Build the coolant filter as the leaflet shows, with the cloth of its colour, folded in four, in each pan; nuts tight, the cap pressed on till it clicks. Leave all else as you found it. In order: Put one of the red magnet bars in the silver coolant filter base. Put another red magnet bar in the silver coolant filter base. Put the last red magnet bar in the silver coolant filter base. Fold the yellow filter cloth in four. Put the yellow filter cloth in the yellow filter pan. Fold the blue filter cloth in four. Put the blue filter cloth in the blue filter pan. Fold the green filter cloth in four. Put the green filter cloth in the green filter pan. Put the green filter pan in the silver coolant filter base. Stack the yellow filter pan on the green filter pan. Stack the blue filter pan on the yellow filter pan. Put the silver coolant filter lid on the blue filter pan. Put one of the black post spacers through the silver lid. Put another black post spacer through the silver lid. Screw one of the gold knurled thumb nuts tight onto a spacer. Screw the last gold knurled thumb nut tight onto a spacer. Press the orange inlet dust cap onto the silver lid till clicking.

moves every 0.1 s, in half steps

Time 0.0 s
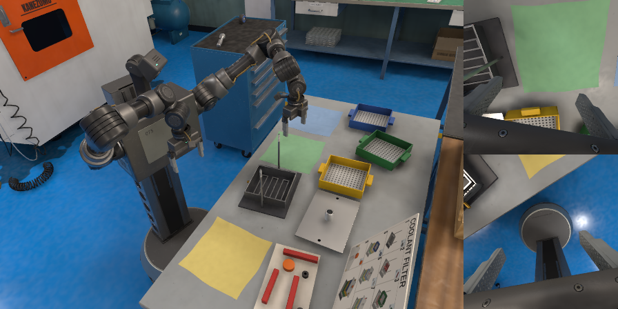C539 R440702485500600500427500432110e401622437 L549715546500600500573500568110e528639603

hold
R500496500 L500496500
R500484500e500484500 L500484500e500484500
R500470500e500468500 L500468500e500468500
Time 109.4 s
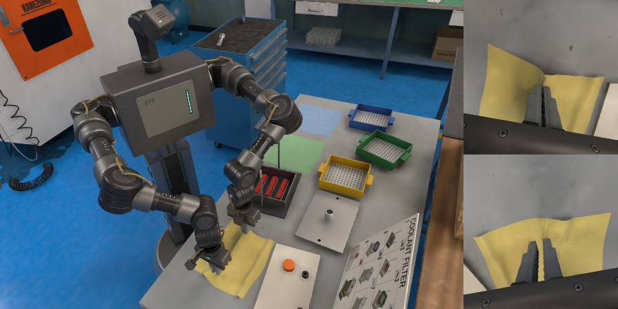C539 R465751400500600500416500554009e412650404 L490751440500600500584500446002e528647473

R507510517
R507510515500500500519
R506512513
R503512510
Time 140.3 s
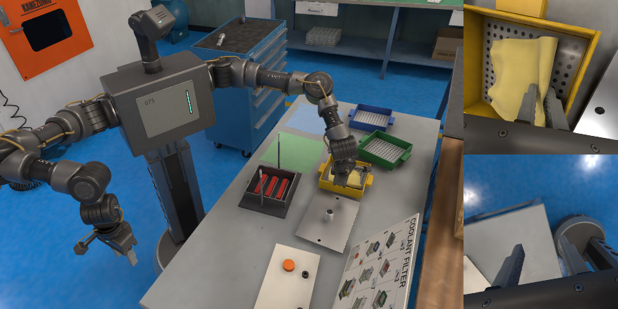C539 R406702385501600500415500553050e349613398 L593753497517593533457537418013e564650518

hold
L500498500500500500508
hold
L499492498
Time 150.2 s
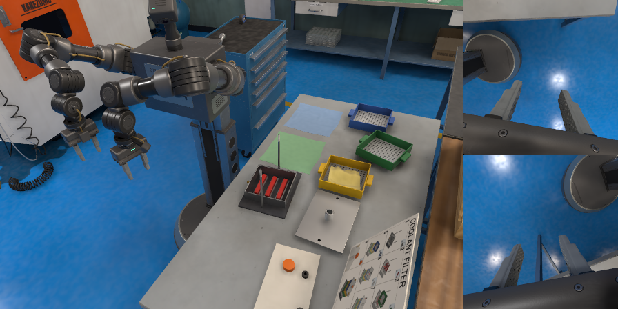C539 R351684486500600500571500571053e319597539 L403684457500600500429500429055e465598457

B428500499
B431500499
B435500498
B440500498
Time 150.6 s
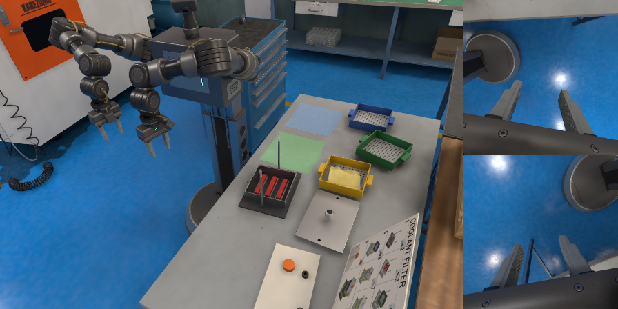C539 R365684513500600500571500570053e333597565 L417684483500600500429500429055e478598483

B445500499
B451500499
B458500499
R499500498 B467500499
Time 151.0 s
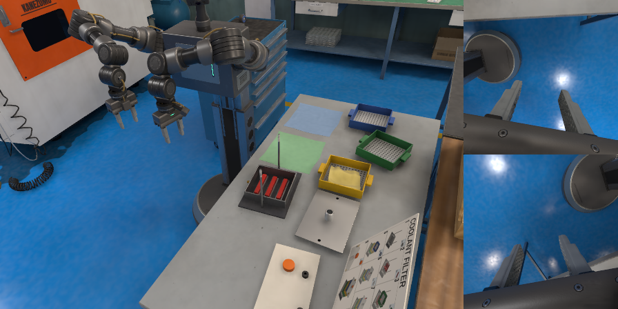C539 R377684534500600500571500570053e343597584 L429684505500600500429500430055e488598501

B476500500
B486500500
hold
B499500504
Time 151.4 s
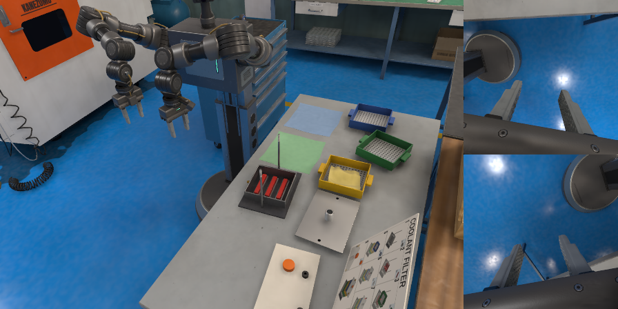C539 R380684541500600500571500570053e347597590 L432684511500600499429500430055e491598507

B500500509
B500500516
B500500522
R504498501 L504498501 B500500528
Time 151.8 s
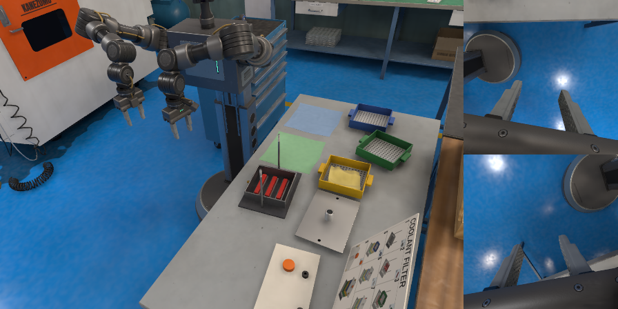C539 R383684537500600500569500573053e349597585 L437684509500600500432500427055e496598508

B500500533
B500500539
B500500545
L503500501 B500500549
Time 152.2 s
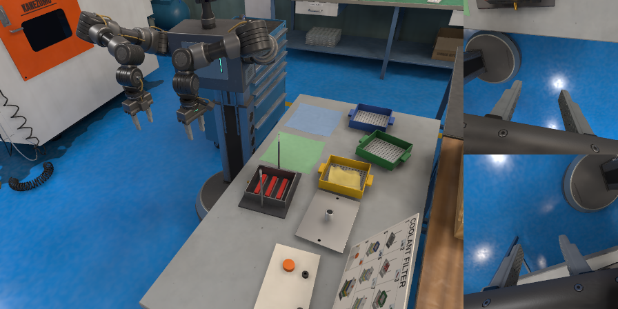C539 R395684528500600500560500580053e355597572 L451684506500600500440500420055e510598512

R503498501 B500500555
B500500559
B500500564
R502500499 L502500499 B500500568
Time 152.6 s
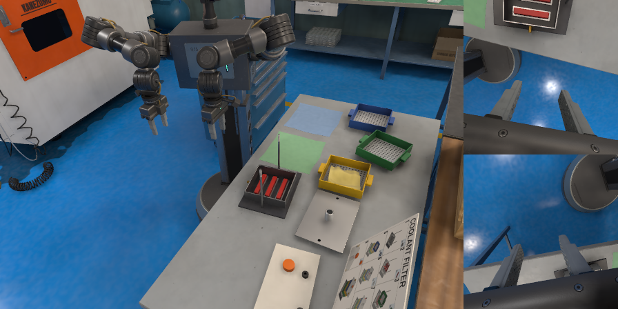C539 R411684519500600500548500588053e367597554 L470684506500600500452500412055e530598522

B500500572
B500500575
B500500578
B500500581
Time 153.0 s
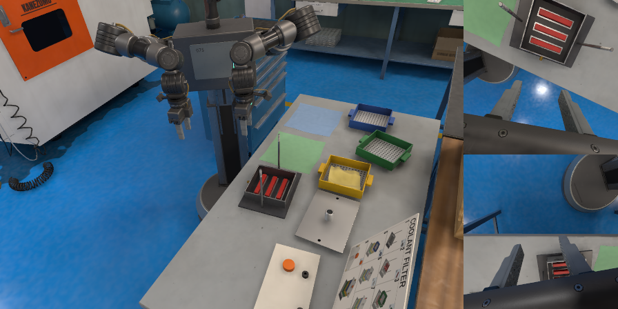C539 R441684508500600500525500597053e387597534 L501684510500600500475500403055e554598538

B500500583
B500500586
B500500588
B500500589
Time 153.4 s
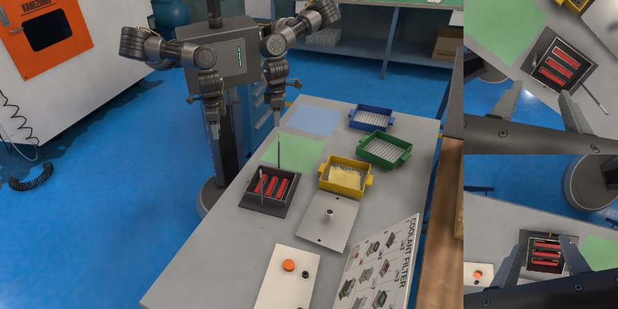C539 R473684506500600500501500600053e414597518 L530684522500600500500500400055e575598562

B500500589
B500500589
B500500588
B500500589
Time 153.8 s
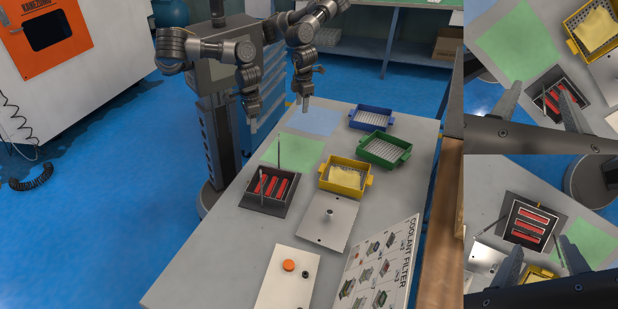C539 R506684512500600500475500597053e446597508 L557684542500600500525500403055e590598593

B500500587
B500500586
B500500584
B500500582
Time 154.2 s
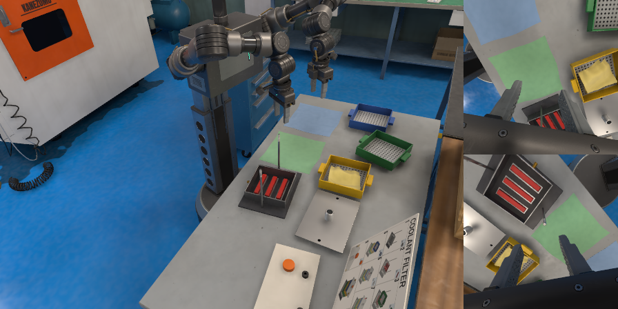C539 R535684525500600500452500587053e478597507 L578684568500600500549500413055e596598625

B500500579
B500500576
B500500573
B500500568
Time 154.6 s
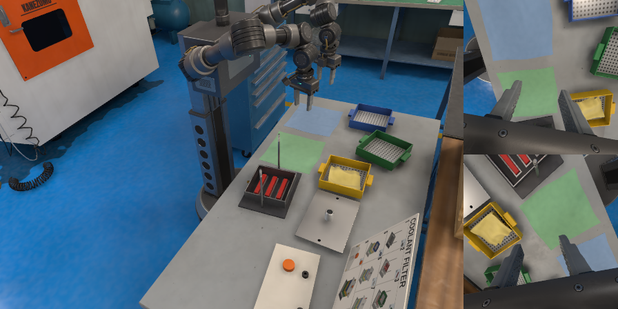C539 R558684543500600500433500574053e507597513 L590684594500600500567500426055e595598654

B500500564
B500500560
B500500555
B500500551
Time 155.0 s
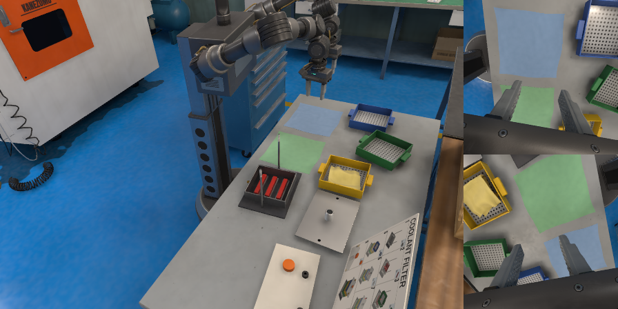C539 R573684561500600500421500561053e528597522 L595684617500600500579500439055e590598676

B500500545
R499500498 B500500540
B500500534
L499500496 B500500528
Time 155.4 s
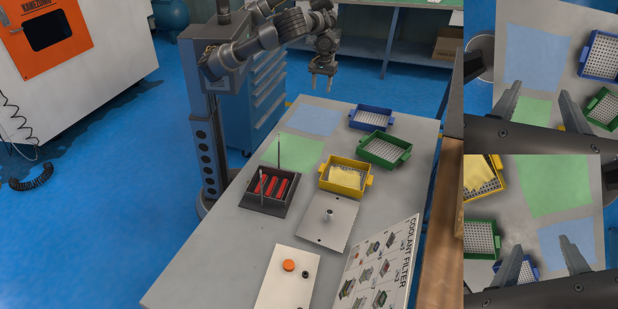C539 R581684574500600500414500551053e541597530 L596684632500600500586500449055e584598691

B500500522
B500500516
R497500497 L499498498 B500500510
hold
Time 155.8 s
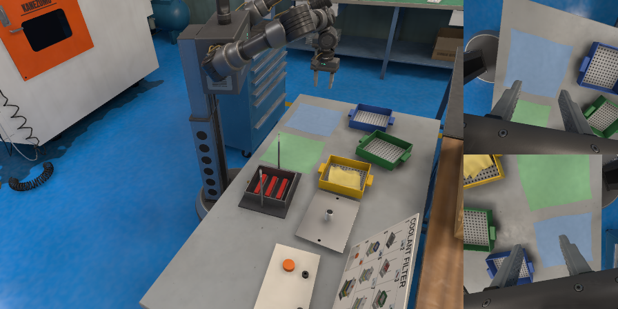C539 R583684580500600500412500547053e546597533 L596684638500600500588500453055e581598696

hold
hold
R496512508500500500503 L501512504
R493524519 L503526510
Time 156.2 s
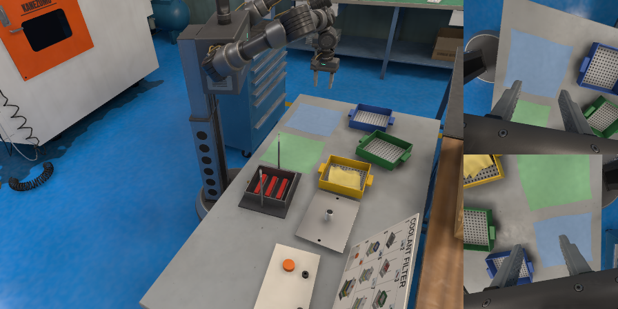C539 R583685580500600500412500547053e546597533 L596685638500600500588500453055e581599696

R489540531 L504540513500502500500
R487552538500502500500 L507552517500502500503
R482570543 L508570518
R482580548500502500500 L509580520500502500500
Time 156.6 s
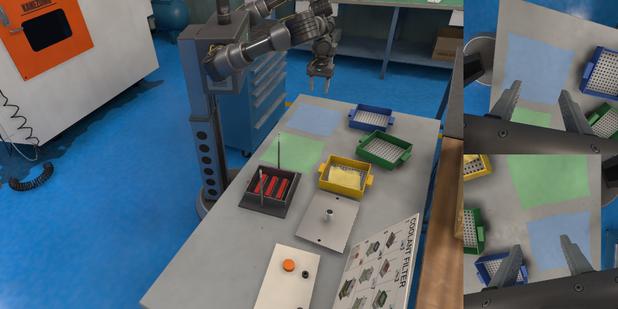C539 R580696587500600500412500548056e552604537 L597696642500600500588500453058e584606698

R480590549 L509590522
R482596548500502500503 L509596522e520558510
R482600543 L506598519498502501500e518560505
R485600538 L505598515
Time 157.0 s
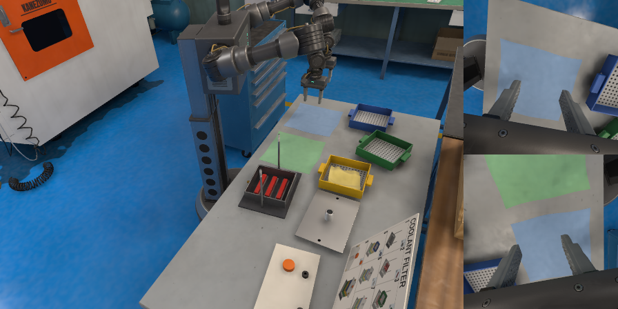C539 R577715597500600499413500549059e560618546 L599715646500600500587500451058e589618700

R486604530 L504602513
R491602524502502499500e520574529 L506602511
R493596517 L504596507499502498500
R495586510 L501586504
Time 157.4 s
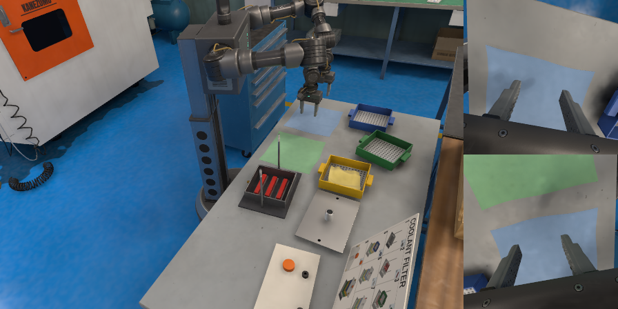C539 R574737602499600500413500549059e564633552 L600737648500600500587500451058e592634699

R496572506 L499572503
R499560503 L498560501
R500550500 L500550500
R500544500 L499546498e501528485
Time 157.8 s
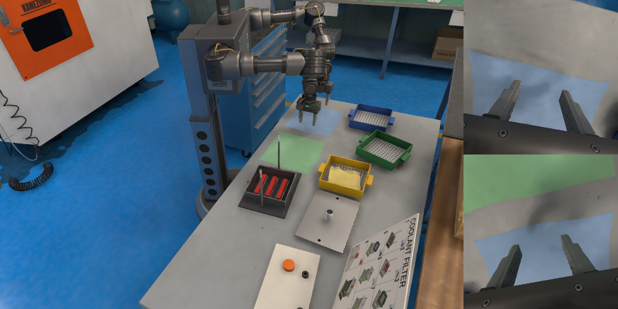C539 R574749603500600500413500550059e565644555 L600749649500600500587500450058e592644698

R500538500 L500538500e501526489
R499532498 L498530501e499530498
R499522498 L500520500e498530507
R500514500 L500514500e498524507
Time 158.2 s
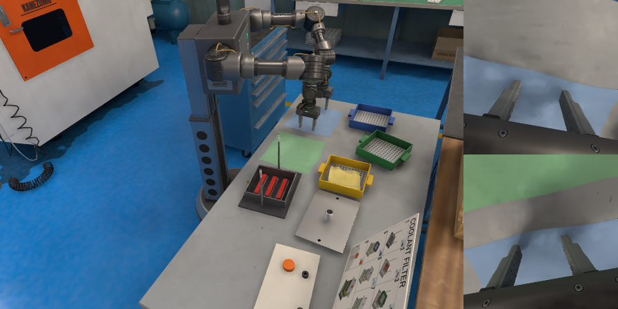C539 R574757603500600500413500549059e565650556 L600756649500600500587500450058e592650697

R498512501 L500512500
R498510501 L498510501
R500506500 L500506500
hold
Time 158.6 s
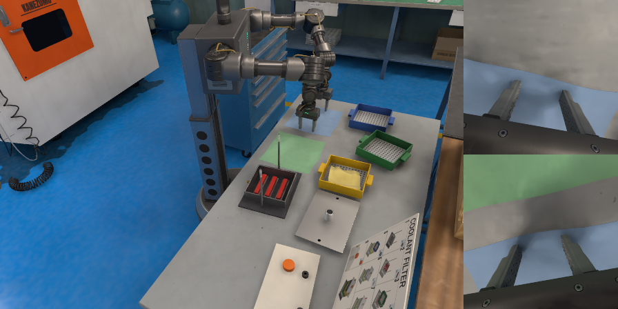C539 R574759603500600500413500549059e565651556 L600759649500600500587500450058e592652697

hold
hold
R500500500500500500493 L501502502500500500495
R501500502500500500490 L501502502500500500490
R503502501500500500490 L501502502500500500490
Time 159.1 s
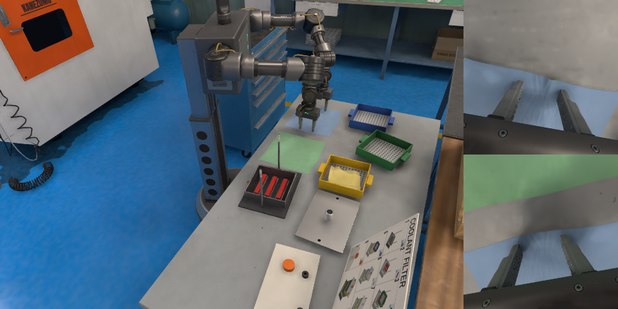C539 R574759603500600500413500549050e565651556 L600759649500600500587500450048e592652697

R503502503500500500490 L501502504500500500490
hold
R501500502500500500490 L501502504500500500495
R501500502
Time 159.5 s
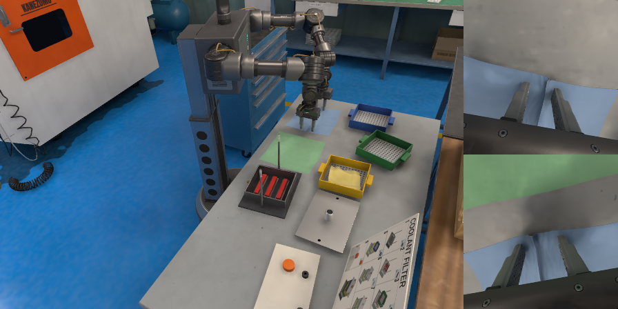C539 R574759604500600500413500549046e565651556 L600759649500600500587500450033e592652697

R501502504500500500490 L503502503500500500493
R501502504500500500490
R501500502500500500490 L501502504500500500493
R501500502500500500490
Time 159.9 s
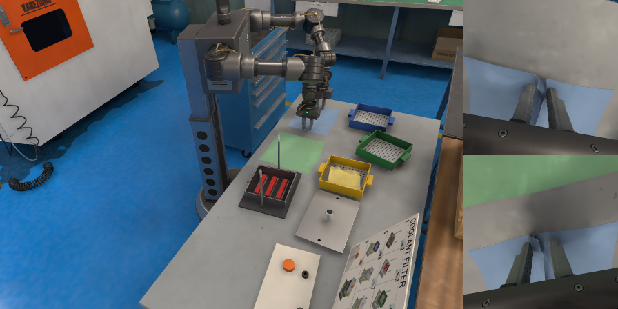C539 R574759604500600500413500549026e565651557 L600759650500600500587500450020e592652698

R501502502500500500490 L503502501500498500493
R501502504500500500493 L503502501
R501500502500500500492 L501502504500500500494
R503500501500500500494 L501502504500500500494
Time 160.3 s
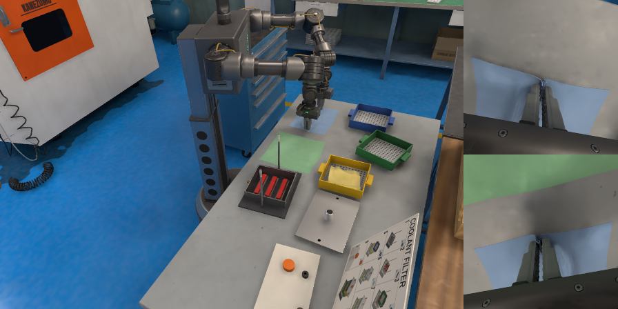C539 R575759605500600500413500549006e565651558 L601759650500600500587500451004e592652698

R503502501 L503502503500500500495
R501502502500500500495
hold
hold
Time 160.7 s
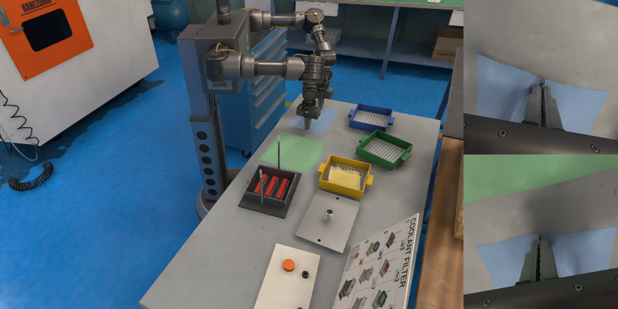C539 R575759605500600500413500550002e565652558 L601759650500600500587500451002e592652699

R499486498 L501488502
R501472497 L500472500
R502458499 L502458499
R502454499 L501452497
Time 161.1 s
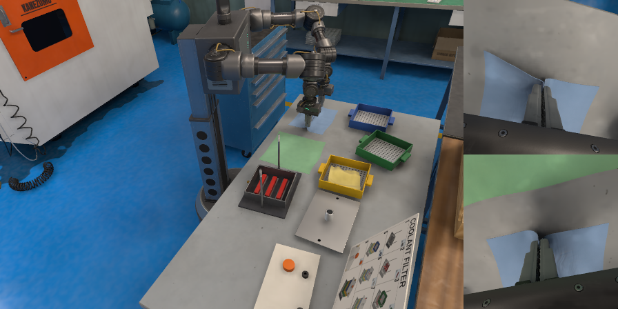C539 R575754605500600500413500550002e565648557 L601754650500600500587500451002e592649700

R503448497 L503448497
R503450497 L503450497
R504450499 L506452498
R506452498 L506452498
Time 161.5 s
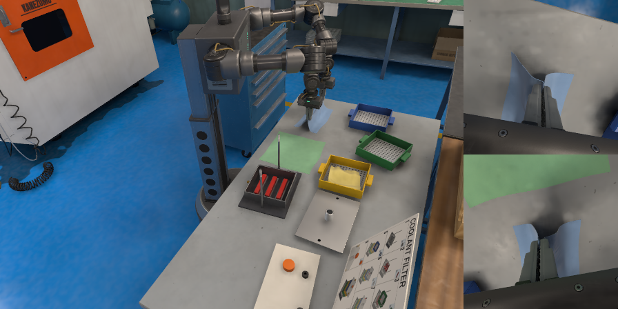C539 R576742604500600500413500550002e565640555 L602742650500600499587500451002e592642701

R506454498 L505452496e498460501
R507456496 L505454496
R506454494e494458496 L506454494
R507456496 L509456495
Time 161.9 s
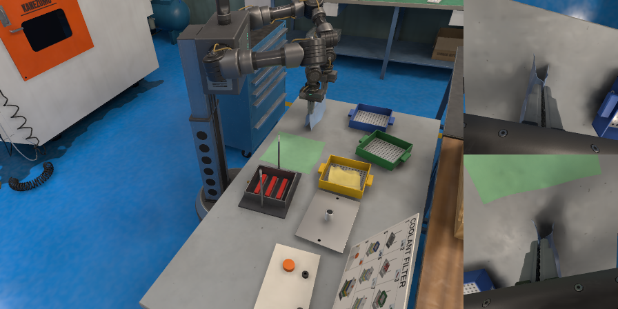C539 R577733603500600500413500550002e564632553 L603733649500600500587500451002e592634701

R504468499 L504468499
R497482503499500498500 L497484503499500498500
R487502506497500497500 L487502506499500496500
R480516511496500495500 L480516511498500494500
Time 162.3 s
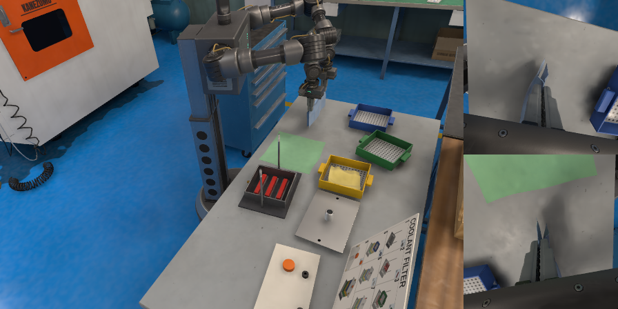C539 R576730604502600499413502550002e564628554 L602730650502600499587498451002e591632703

R477524514496500495500 L477524514496500495500
R475524514496500495500 L475524514496500495500
R475522514496500495500 L475522514496500495500
R475520514498500494500 L475520514496500495500
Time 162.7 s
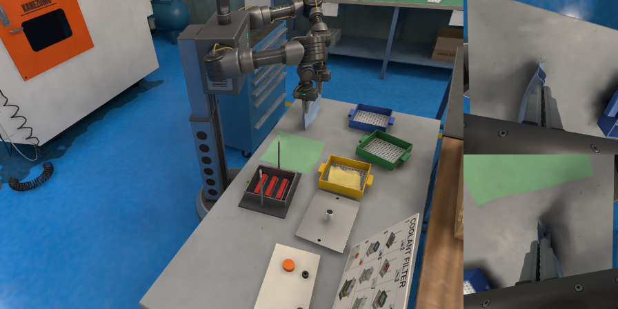C539 R571735607506600496413507549002e565632558 L597735653506600497587493451002e591635707

R473522515498500494500 L475520514496500495500
R473522515496500495500 L473522515496500495500
R475522514496500495500 L475524514498500494500
R477524514496500493500 L475524514498500494500
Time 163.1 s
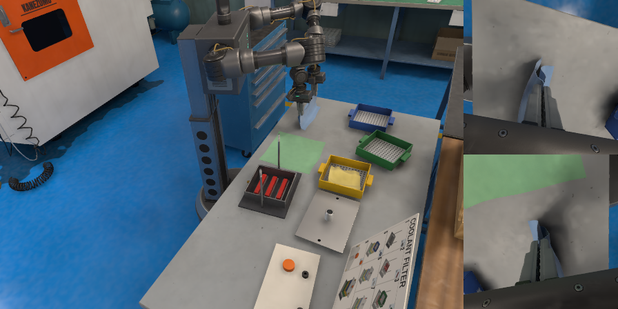C539 R566740610510599494414511549002e565635564 L592740656510599495586489451002e591639711

R476526512 L477524514496500495500
R476526512498500494500 L478524511496500495500e498518513
R479524513498500494500 L478526511496500495500e501518510
R478524511496500495500 L476526512498500494500
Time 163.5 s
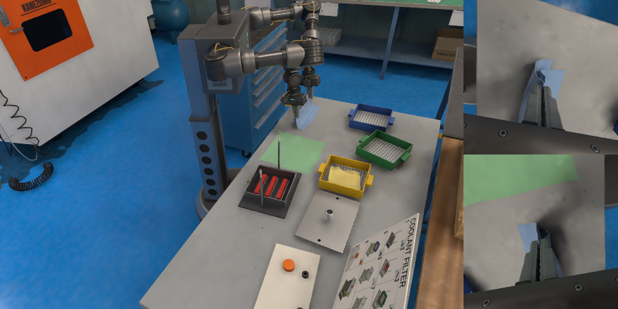C539 R561745613514599493414515549002e566640570 L587745658513599492586484451002e590643714

R480524511496500495500 L479524513498500494500
R480522511496500495500 L482520510496500495500
R482520510 L484520509
R482518510499500496500 L482520510497500497500
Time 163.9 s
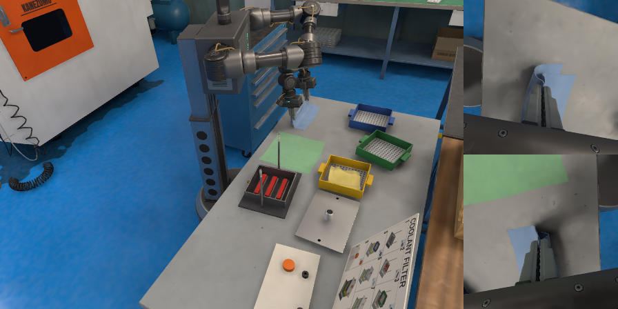C539 R558750615516598491415519549002e565645576 L584750660516598490585481452002e590648716

R484520509499500496500 L482520510499500496500
R484520509498500494500 L484518509498500494500
R484518509 L484518509
R483518507497500497500e496526520 L484520509497500497500
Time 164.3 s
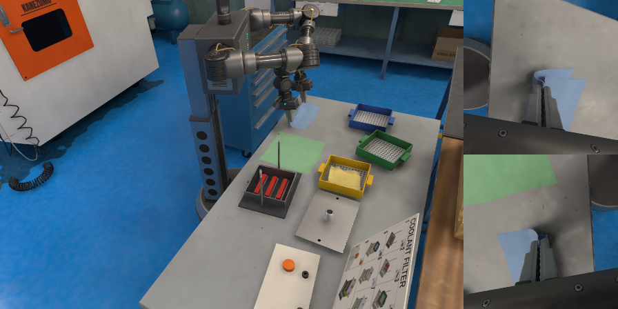C539 R554754617519598490415522549002e565649582 L580754662519598489585478452002e589652718

R483518507497500497500e495534516 L484520509497500497500
R486518509497500497500e494538514 L485518507499500496500
hold
R496504501 L496502501
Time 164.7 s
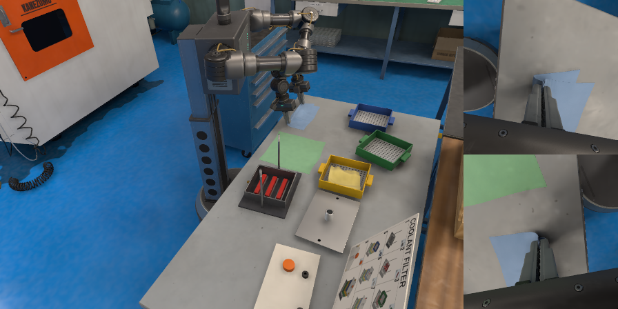C539 R552757618521597488416524548002e564655584 L578757664521597488584476452002e588656719

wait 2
L500500500
R498498501 L498498501
R491494505503500501500 L491494505501500502500
R485490507503500503500 L486490509501500504500
